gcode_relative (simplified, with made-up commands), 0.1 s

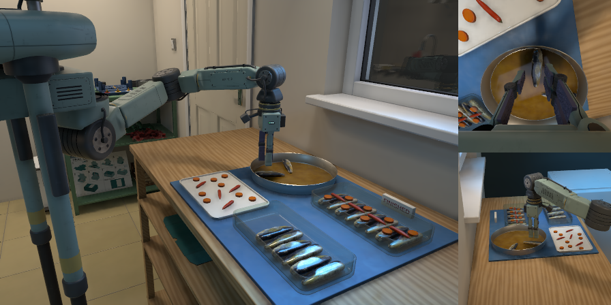R 681 -223 79, -1 0 -100, 61 79 -1, 36. Base. Camera -75 -880 451, 63 70 -34, 74 -67 0

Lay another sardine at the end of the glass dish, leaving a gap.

G91 G1 X0.6 Y0.2 Z-0.1
